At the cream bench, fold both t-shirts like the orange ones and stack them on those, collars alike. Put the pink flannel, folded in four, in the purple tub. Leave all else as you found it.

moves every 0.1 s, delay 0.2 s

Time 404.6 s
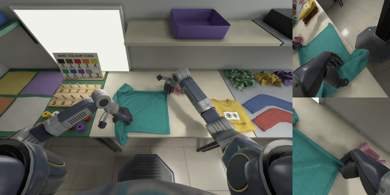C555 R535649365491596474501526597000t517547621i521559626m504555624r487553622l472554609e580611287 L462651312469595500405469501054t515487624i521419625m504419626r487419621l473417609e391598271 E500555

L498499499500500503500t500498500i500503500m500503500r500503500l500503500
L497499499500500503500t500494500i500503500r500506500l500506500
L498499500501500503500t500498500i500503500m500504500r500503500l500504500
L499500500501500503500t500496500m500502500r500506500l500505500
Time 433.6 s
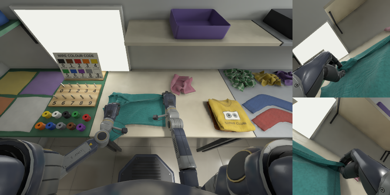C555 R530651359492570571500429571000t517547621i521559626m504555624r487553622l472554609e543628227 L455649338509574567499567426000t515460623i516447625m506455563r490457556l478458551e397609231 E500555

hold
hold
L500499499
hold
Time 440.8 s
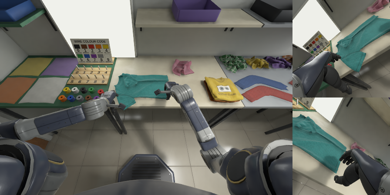C555 R533636355497599514500486599052t514514624i521580625m504581625r487581622l472582609e572626263 L453635335500599514500514401096t515512623i521394624m504394625r487393622l472396602e381579270 E500555

hold
R500502498e500503501 L500503498e500503500
R500510499e500510501 L500510499e500511500
R501518499e500517500 L500517500e500518501
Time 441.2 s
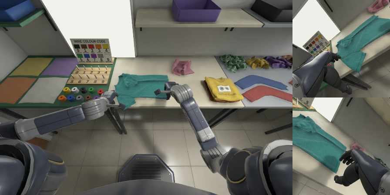C555 R533636355497599514500486599052t514514624i521580625m504581625r487581622l472582609e572626262 L453635335500599514500514401096t515512623i521394624m504394625r487393622l472396602e381579270 E500555

R501522499e500521500 L501521500e500521501
R500520499e501521501 L501520499e500521501
R500515500e501517503 L500515499e500517501
Re501509502 L500507499
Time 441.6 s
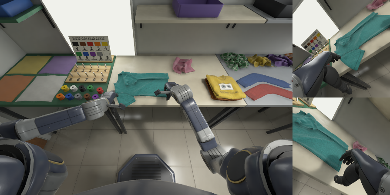C555 R533637354497599514500486599052t514514624i521580625m504581625r487581622l472582609e572626262 L453636335500599514500514401096t515512623i521394624m504394625r487393622l472396602e381580270 E500555

R501501499
hold
hold
hold
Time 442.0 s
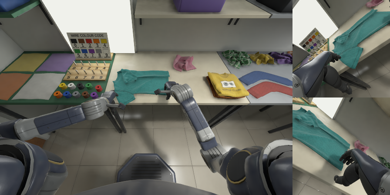C555 R533636355497599514500486599052t514514624i521580625m504581625r487581622l472582609e572626263 L453635335500599514500514401096t515512623i521394624m504394625r487393622l472396602e381579270 E500555

hold
R500499499 Le503515492
Le507531482
Le511537478
Le514537479
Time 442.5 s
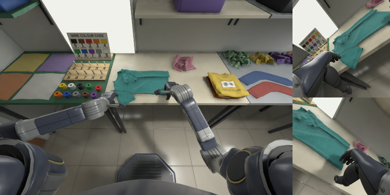C555 R533636355497599514500486599052t514514624i521580625m504581625r487581622l472582609e572626262 L453635335500599514499514401096t515512623i521394624m504394625r487393622l472396602e381582268 E500555

Le517537479
Le520536480
Le523534480
Le526532481
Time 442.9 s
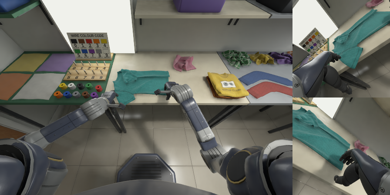C555 R533636355497599514500486599052t514514624i521580625m504581625r487581622l472582609e572626263 L453635335500599514500514401096t515512623i521394624m504394625r487393622l472396602e387598259 E500555

Le529530482
Le532528483
Le534526484
Le536524485
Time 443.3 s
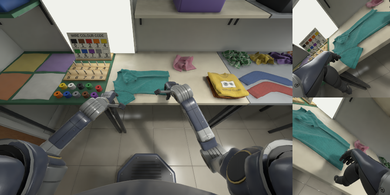C555 R533636355497599514500486599052t514514624i521580625m504581625r487581622l472582609e572626263 L453635335500599514500514401096t515512623i521394624m504394625r487393622l472396602e398612250 E500555

Le538522487
Le539519488
Le535515491
hold
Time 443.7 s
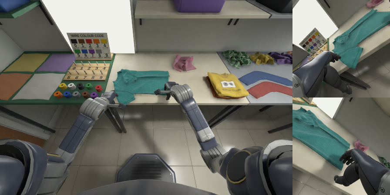C555 R533636355497599514500486599052t514514624i521580625m504581625r487581622l472582609e572626263 L453635335500599514500514401096t515512623i521394624m504394625r487393622l472396602e414623243 E500555

hold
hold
R500499500 L499499498500500497500t500499500i500501500m500501500r500501500l499500500
R500499501 L498499497500501494500t500497501i500503501m500503500r500503500l500502501
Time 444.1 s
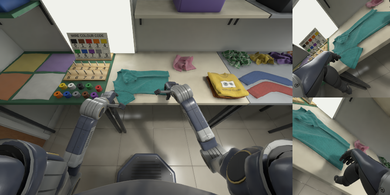C555 R533636355497599514500486599052t514514624i521580625m504581625r487581622l472582609e572626263 L453635335500599514500514401096t515512623i521394624m504394625r487393622l472396602e422626241 E500555

R500499502 L495500497500501491500
R500499504500500499500 L494500497500502488500t500496501i500505501m500504500r500503500l500502501e484492487
R500498505 L493500496500502486500t500494501i500504501m500501500r500504500e475487485
R500498506499500499500 L492501496501502484500t500491502i500505501m500501500r500506500l499501501e471483483
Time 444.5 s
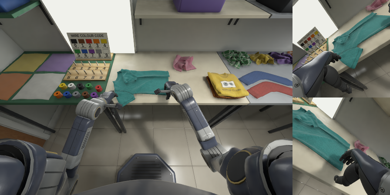C555 R533636355497599514500486599052t514514624i521580625m504581625r487581622l472582609e572625264 L452635335508599514500514401096t515510624i521396625m504396625r487396622l473400604e420626238 E500555

R500499506499500499500 L493501496501503484500t500499500i500501500m500501500e471482483
R500499506 L493500497501502484500t500497500i500502500m500503500r500505500l500502501e472480485
R500499506499500499500 L494501497500502484500t500501499m500504500r500502500e474479487
R500499506 L494501497500502485500t500498499i500503499m500506500r500504500l500503501e476478489
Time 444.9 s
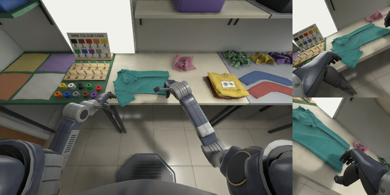C555 R533636358499599513500487599052t514514624i521580625m504581625r487581622l472582609e574624268 L450635333531594514499515401088t515502625i521402626m504398625r487402622l472402606e409619231 E500555

R501499507 L495501498501502487500t500497499i500503499m500505500e478478492
R501499507 L496501498502502487500t500496500i500504500m500505500r500504500l500502501e479479494
R500499507499500500500 L496501498502502488500t500499500i500501500m500501500l500502501e482481496
R500499507 L497501499501502489500t500494500i500504500m500502500r500503500l500503501e487485498
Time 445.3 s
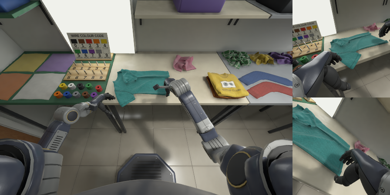C555 R533636361500599511500489599052t514514624i521580625m504581625r487581622l472582609e575622271 L448636333551585513499515401082t515501624i521405625m504404625r488406622l472405607e398609226 E500555

R501499508 L498501499502502489500t500497500m500504500l500501500e493491499
R500500507499500500500 L499502499504502489500t500496500i500502500m500502500r500503500l500502501e499498497
R500500507 L499503499508502490500t500492500i500505500m500504500e500499497
R501499509 L500503500511503490500t500499500i500501500m500501500r500503500l500503501e498497499
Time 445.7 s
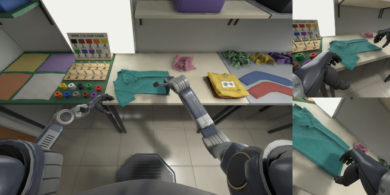C555 R533636365500599510500490599052t514514624i521580625m504581625r487581622l472582609e576620275 L447636333565575513499518402073t515496624i521409625m504407625r488409622l472408608e392603225 E500555

R501499509500500500500 L499504501513503490500t500495500i500504500m500502500e498498501
R500500509499500500500 L499504502514503491500t500501500m500503500r500502500l500502500e502504503
R500501508 L500504502516503493500t500497500m500501500e508510504
R500500508499500500500 L500504502517502495500t500492500i500504500m500502500r500501500l500501500e512515504
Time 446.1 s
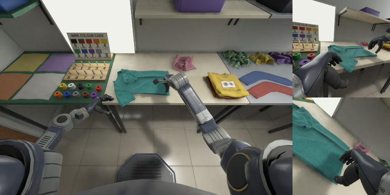C555 R533636369500600509500491600052t514514624i521580625m504581625r487581622l472582609e576618279 L447637333576562520499532405066t515492624i521412625m504410625r488412622l472411609e392602224 E500555

R500501507 L500504502517501497500t500501500i500501500m500503500e515517504
R500501506499500500500 L500504503516501498500t500503500r500501500e517518505
R501500506 L501505503516501499500e520520507
R500501506499500500500 L502506504517500500500t500501500m500501500l500501500e522522509
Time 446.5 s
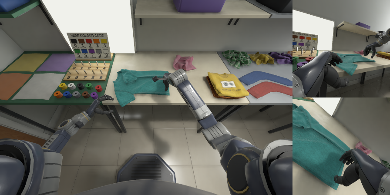C555 R533636373500600507500493600052t514514624i521580625m504581625r487581622l472582609e576615283 L446639335582549531500554416058t515487624i521416625m504413625r488413622l472412609e397607225 E500555

R500501506498500500500 L503507505519500501500e524522513
R500501506 L504508506519500500500e528522517
R500502505499500500500 L504508507517500500500e529521520
R499503504498500500500 L505507507515500500500m500501500r500501500e525517521
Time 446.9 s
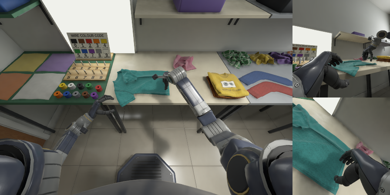C555 R533637375500600505500495600052t514514624i521580625m504581625r487581622l472582609e576613286 L447641337582539542500574433061t515491624i521415625m504415625r488414622l472413609e406616229 E500555

R500503503 L507505507511500500500e518511519
R500504503498500500500 L509504506506500500500e513507514
R500507502 L516502505e515507507
R501509501499500500500 L523501504501500501500e520509503
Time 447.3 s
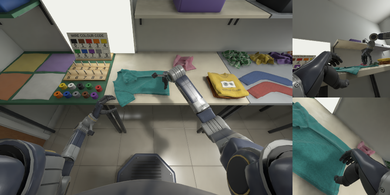C555 R532638378500600502500498600052t514514624i521580625m504581625r487581622l472582609e575612288 L449644341582528550500587451061t515491624i521415625m504415625r488415622l472413609e417624237 E500555

R501508500 L523499503e522508501
R500506500 L518499502500500500500e520506501
R500504499 L510499500e512503501
Le504501501
